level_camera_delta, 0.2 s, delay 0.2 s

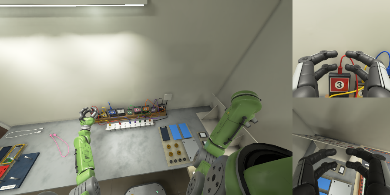R 536 473 327, 59 77 26, 40 -1 -91, 20, tips 18 -18 131, 18 18 131, -18 18 131, -18 -18 131. L -443 604 502, -11 -18 98, 99 -1 11, 17, tips 19 17 131, 18 -16 131, -18 -17 131, -18 17 131. Base. Camera 804, 0 69 72, 100 0 0

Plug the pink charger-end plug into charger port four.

R500500499500500500501t500500500i500500500m500500500r500500500 L503495447492512528499t500499500i500500500m500500500r500500500 B500500500
